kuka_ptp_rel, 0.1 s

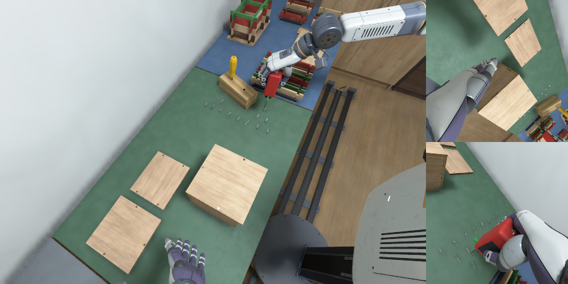R joints 45 93 -56 117 86 -41 1, 462 -393 215, 1 1 -100, 91 41 1, 35, tips 22 23 124, 20 75 126, 4 71 125, -13 66 122, -27 68 110. L joints 34 71 -37 129 88 -60 135, 446 160 267, 15 -95 -26, -28 -29 91, 31, tips 56 -103 74, 27 -145 95, 4 -154 102, -18 -145 97, -40 -123 85. Torso joints 799. Base. Camera 376 175 773, 26 -40 -88, -87 -49 -3

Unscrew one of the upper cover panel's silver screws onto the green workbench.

R: PTP_REL {A1 0.00, A2 0.02, A3 0.02, A4 0.07, A5 -0.07, A6 -0.01, A7 0.09}
R: GRIP(19.5)
L: PTP_REL {A1 -0.06, A2 0.09, A3 0.03, A4 0.01, A5 0.06, A6 0.08, A7 -0.07}
L: GRIP(30.8)
